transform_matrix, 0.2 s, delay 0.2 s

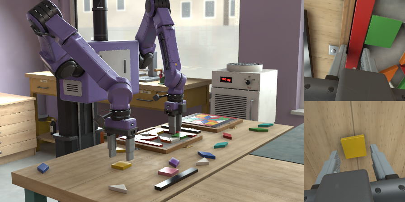R 441 -326 43, 0 0 -100, 100 7 0, 60. L 366 102 30, 0 0 -100, -1 -100 0, 30. Base. Camera 1298 -1292 445, -59 79 -17, 80 60 -1
right matrix: -0.068 0.998 0.003 0.441 0.998 0.068 -0.001 -0.326 -0.001 0.003 -1.000 0.043; gripper: 0.060
left matrix: 1.000 -0.009 0.002 0.366 -0.009 -1.000 -0.001 0.102 0.002 0.001 -1.000 0.030; gripper: 0.030
base: 0.000 0.000 0.000

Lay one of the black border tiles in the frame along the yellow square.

left matrix: 1.000 -0.009 0.001 0.365 -0.009 -1.000 0.000 0.106 0.001 0.000 -1.000 0.043; gripper: 0.029
